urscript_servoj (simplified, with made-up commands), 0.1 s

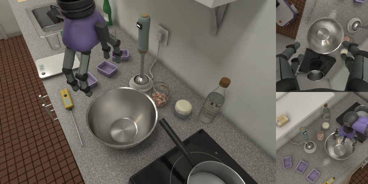R joints -56 26 -13 73 6 77 -16, 432 403 1147, 6 7 -100, 50 86 9, 105, tips 18 -62 147, 18 59 147, -18 59 147, -18 -59 147. Torso joints 541. Camera 518 82 1432, 3 67 -75, 100 -2 2
servoj([-0.9723, 0.4527, -0.2245, 1.2710, 0.1019, 1.3356, -0.2861])
rq_move(43)
set_thumb([0.018, -0.062, 0.147])
set_index([0.018, 0.059, 0.147])
set_middle([-0.018, 0.059, 0.147])
set_ring([-0.018, -0.059, 0.147])
set_torso([0.541])

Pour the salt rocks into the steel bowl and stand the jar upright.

servoj([-0.9741, 0.5577, -0.2676, 1.2035, 0.1503, 1.2473, -0.0411])
rq_move(66)
set_thumb([0.018, -0.060, 0.147])
set_index([0.018, 0.059, 0.146])
set_middle([-0.018, 0.059, 0.146])
set_ring([-0.018, -0.059, 0.146])
